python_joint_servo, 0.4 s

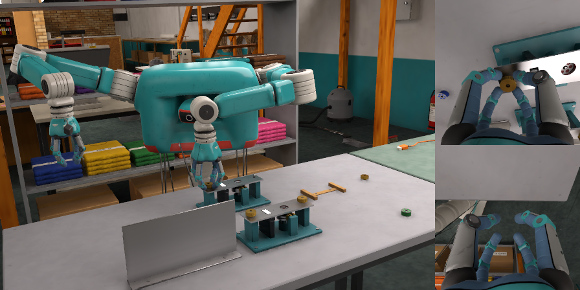R joints 106 86 -102 112 -72 77 -30, 419 -365 165, 0 1 -100, -32 -95 -1, 34, tips 0 -24 123, 24 0 123, 0 24 123, -24 0 123. L joints 92 28 -81 88 -86 83 -134, 448 27 84, -1 0 -100, -85 53 1, 28, tips 0 21 123, 20 0 123, 0 -20 123, -20 0 123. Torso joints 430. Camera 1581 59 522, -96 0 -28, 1 100 -5
right.servo_j([1.851, 1.498, -1.785, 1.948, -1.252, 1.346, -0.519])
right.gripper.move(0.034)
right.move_thumb(0.000, -0.024, 0.123)
right.move_index(0.024, 0.000, 0.123)
right.move_middle(0.000, 0.024, 0.123)
right.move_ring(-0.024, 0.000, 0.123)
left.servo_j([1.610, 0.489, -1.409, 1.533, -1.495, 1.442, -2.342])
left.gripper.move(0.028)
left.move_thumb(0.000, 0.021, 0.123)
left.move_index(0.020, 0.000, 0.123)
left.move_middle(0.000, -0.020, 0.123)
left.move_ring(-0.020, 0.000, 0.123)
torso.move(0.430)

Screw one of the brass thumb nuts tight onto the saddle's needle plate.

right.move_index(0.025, 0.000, 0.123)
left.servo_j([1.621, 0.492, -1.424, 1.530, -1.478, 1.430, -1.422])
left.gripper.move(0.030)
left.move_index(0.022, 0.000, 0.123)
left.move_middle(0.000, -0.022, 0.123)
left.move_ring(-0.022, 0.000, 0.123)
